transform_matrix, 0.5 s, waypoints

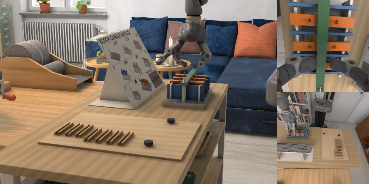R 523 -218 916, 5 1 -100, 99 15 5, 22, tips 0 -24 158, 30 124 157, 0 22 161, -30 124 158. Camera -26 1428 1264, 41 -87 -26, -90 -43 -1
matrix: -0.155 0.987 0.045 0.523 0.988 0.155 0.013 -0.218 0.006 0.047 -0.999 0.916; gripper: 0.022; thumb: 0.000 -0.024 0.158; index: 0.030 0.124 0.157; middle: 0.000 0.022 0.161; ring: -0.030 0.124 0.158

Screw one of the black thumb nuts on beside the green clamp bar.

matrix: -0.155 0.987 0.043 0.523 0.988 0.154 0.014 -0.218 0.007 0.045 -0.999 0.916; gripper: 0.061; thumb: 0.000 -0.052 0.176; index: 0.030 0.109 0.169; middle: 0.000 0.051 0.177; ring: -0.030 0.109 0.169
